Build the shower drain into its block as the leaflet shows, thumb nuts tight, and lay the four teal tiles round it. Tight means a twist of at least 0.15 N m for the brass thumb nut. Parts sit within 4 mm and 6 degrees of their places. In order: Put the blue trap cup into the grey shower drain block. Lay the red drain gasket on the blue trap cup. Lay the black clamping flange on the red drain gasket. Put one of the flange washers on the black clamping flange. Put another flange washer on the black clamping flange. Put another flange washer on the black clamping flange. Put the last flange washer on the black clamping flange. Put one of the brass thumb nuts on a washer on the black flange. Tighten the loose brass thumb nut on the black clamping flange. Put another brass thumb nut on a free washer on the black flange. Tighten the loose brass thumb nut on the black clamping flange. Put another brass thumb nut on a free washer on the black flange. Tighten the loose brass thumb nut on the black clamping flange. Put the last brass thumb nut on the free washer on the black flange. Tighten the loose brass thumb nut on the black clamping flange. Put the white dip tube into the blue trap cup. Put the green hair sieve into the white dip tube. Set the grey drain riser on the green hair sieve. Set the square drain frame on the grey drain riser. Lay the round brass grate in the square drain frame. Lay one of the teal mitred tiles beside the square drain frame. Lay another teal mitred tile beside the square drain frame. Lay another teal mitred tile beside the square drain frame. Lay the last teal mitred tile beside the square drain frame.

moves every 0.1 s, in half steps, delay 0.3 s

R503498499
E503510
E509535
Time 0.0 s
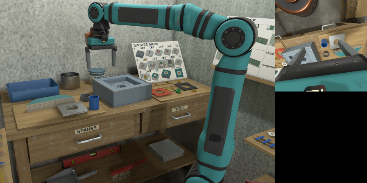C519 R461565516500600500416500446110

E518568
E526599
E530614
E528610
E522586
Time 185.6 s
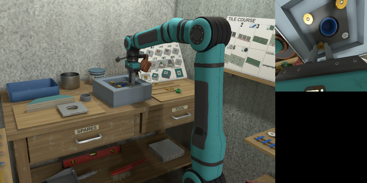C519 R495605585500600500476500597022

R502500499500608500500
R502500499500564500500
hold
hold
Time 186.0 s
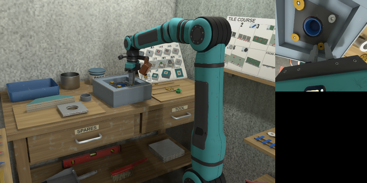C519 R495606584500600500553500585022

hold
hold
R501500499500502500514
R501500499500500500509
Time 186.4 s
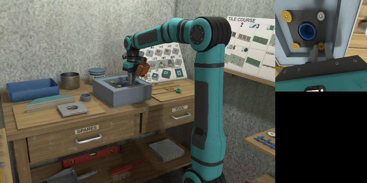C519 R495606584500600500567500574022

hold
R501496499500500500500
R501496499500494500500
R500496500500458500500
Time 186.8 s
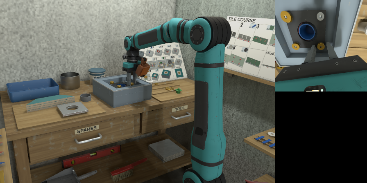C519 R495606585500600500568500573034

R500498500500414500500
R499498498500378500500
R499500498500362500500
R499500498500356500500
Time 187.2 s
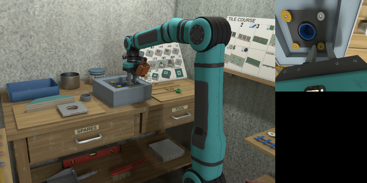C519 R495606585500600500564500577031

R500500498500354500500
R502498498502354500500
R502498498502354500500
R503498499502354501500
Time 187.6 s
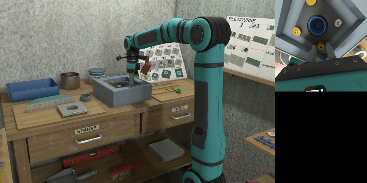C519 R495606585500600500492500600031

R501498498500354500500
R501500499500354500500
R500500497500354500500
R501500497500354500500
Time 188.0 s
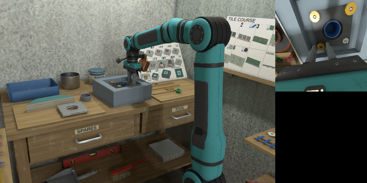C519 R495606585500600500424500565031

R500498498500352500500
R500498500500352500500
R500498500500354500500
R503498499500354500500
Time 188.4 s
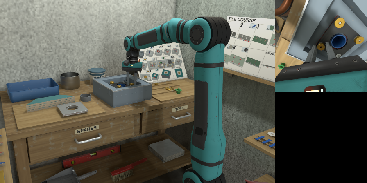C519 R495606585500600500400500493031

R501498498500354500500
R501498499500354500500
R502500499500354500500
R502500499500354500500
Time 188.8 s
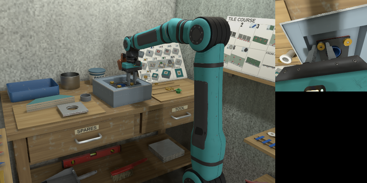C519 R494607585501600500428500431031

R502500498500354500500
R500498498498354500500
R500498498498354500500
R500500500500352500500
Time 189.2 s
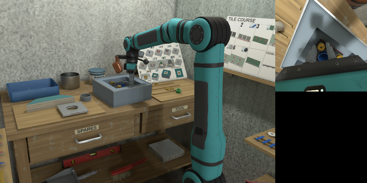C519 R495607585500600501507501400031

R501500498500352500500
R501500499500354500500
R502498499500360500500
R502498499500398500500
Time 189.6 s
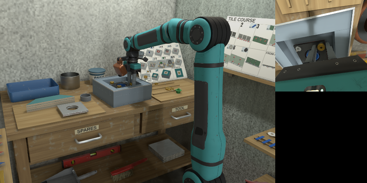C519 R495607585500600500576500435031

R500498500500440500500
R500498498
R500498498500492500482
hold
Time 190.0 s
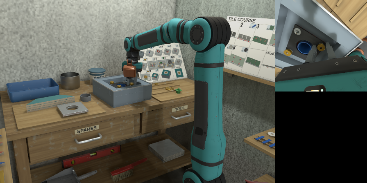C519 R495607585500600500600500498031

hold
hold
R500498498500508500500
R500498498500544500500
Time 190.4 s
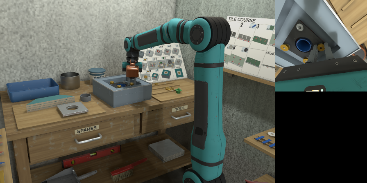C519 R495607585500600500600500504022

R500498498500586500500
R500498498500620500500
R500498498500638500500
R499498498500644500500
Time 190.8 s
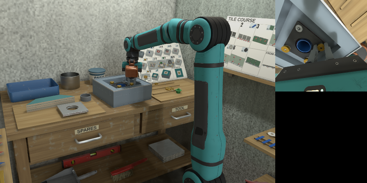C519 R495607585500600500599500487022

R501498497500646500500
R502498499500646500500
R500498500500646500500
R500498500500646500500
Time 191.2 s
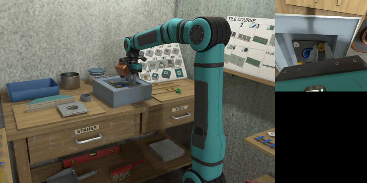C519 R495607585500600500564500423022

R500498500500646500500
R500498500502646502500
R500498500502646502500
R500498500502646501500
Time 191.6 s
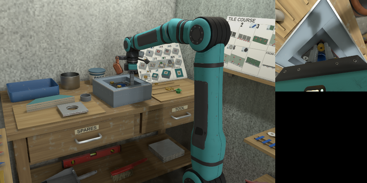C519 R495607584501600500491500400022

R500498500501648502500
R500498500501648502500
R500498500502648501500
R500498500502646501500
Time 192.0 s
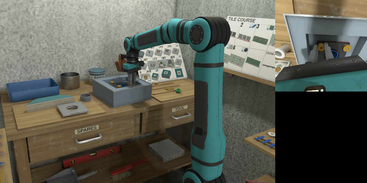C519 R495607584500600500423500436022

R500498500502646501500
R500498500502646500500
R500498500500646500500
R500498500500646500500
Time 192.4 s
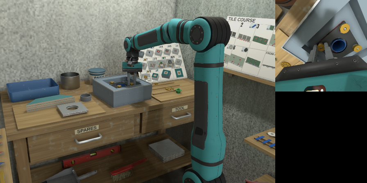C519 R495607584500600500400500500022

R501498502500646500500
R501498502502646499500
R502498501500648500500
R502498501500648500500
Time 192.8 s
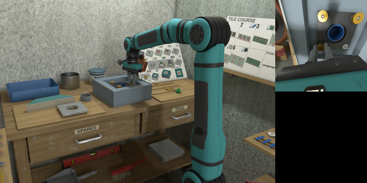C519 R495607584500600500436500577022

R502498501500648500500
R502498500500646500500
R502498500500638500500
R502498499500602500500
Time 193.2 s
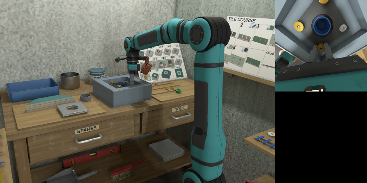C519 R494607585500600500500500600022

R502498499500560500500
hold
hold
hold
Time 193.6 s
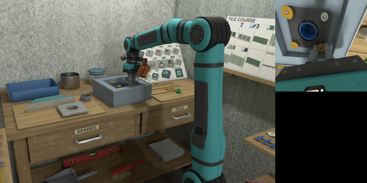C519 R495607585500600500563500578022

hold
R501498499500500500514
R501498499500500500509
hold
hold
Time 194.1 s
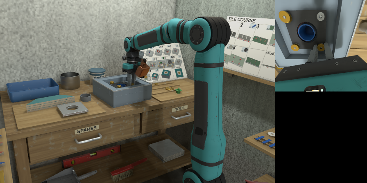C519 R495607585500600500568500574022

R501496499500494500500
R501496499500458500500
R501496499500414500500
R500498497500378500500
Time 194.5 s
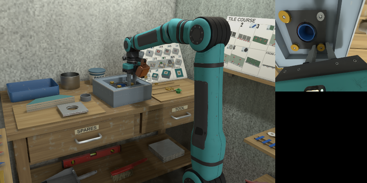C519 R495608585500600500568500574031

R501498497500362500500
R499498498500356500500
R500498498502354500500
R500498500502354500500
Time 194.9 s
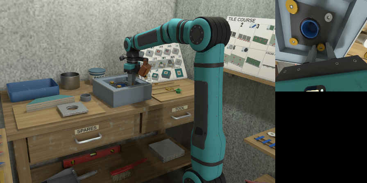C519 R495607585500600500530500595031

R502498498502354500500
R503498499500354500500
R501498498500354500500
R501498499500354500500
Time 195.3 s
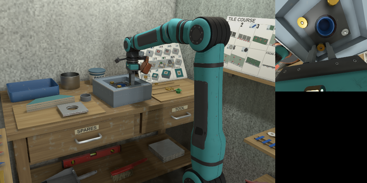C519 R494607585500600500464500593031

R500498497500354500500
R501496497500354500500
R502496498500354500500
R500496498500354500500
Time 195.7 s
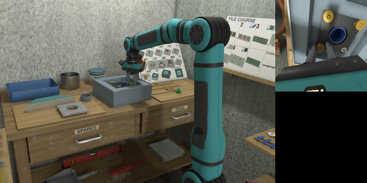C519 R495608585500600500409500540031

R500498498500352500500
R501498498500352500500
R503498499500354500500
R503498500500354500500
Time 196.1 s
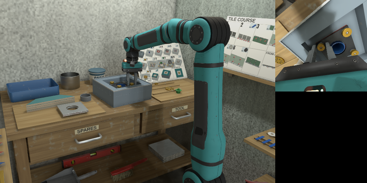C519 R495607585501600500411500455031

R502498499500354500500
R500498500500354500500
R500498498498354500500
R500498498498354500500
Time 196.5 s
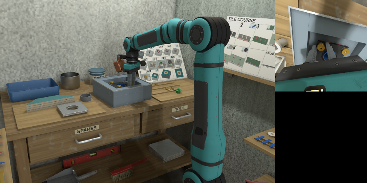C519 R495607585501600500469501405031

R500498498500354500500
R501498498500354500500
R501496498500352500500
R501498499500352500500
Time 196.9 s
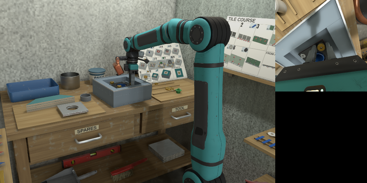C519 R495607585500600500545500411031

R502498499500360500500
R502498499500398500500
R502498500500440500500
hold
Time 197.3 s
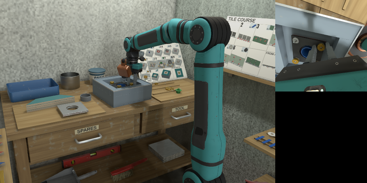C519 R495607585500600500595500469031

R500498498500492500482
hold
hold
hold
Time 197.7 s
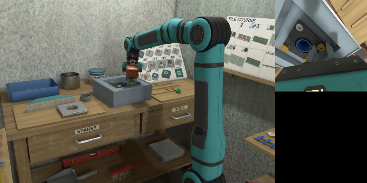C519 R495607585500600500600500504029

R500496498500508500500
R500496498500544500500
R500498498500586500500
R500498498500620500500
R500498498500638500500
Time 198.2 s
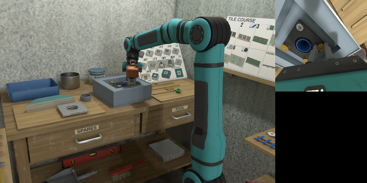C519 R495607585500600500600500502022

R501498497500644500500
R501498497500646500500
R500498497500646500500
R500496500500646500500
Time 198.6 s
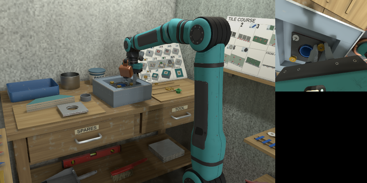C519 R495608585500600500583500445022

R500498500499646502500
R500498500499646502500
R500498500500646502500
R500498500500646502500
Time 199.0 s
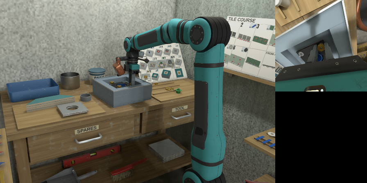C519 R495608585500600500520500402022

R500498500500648500500
R500498500500648500500
R500498500501648502500
R500498500502646501500
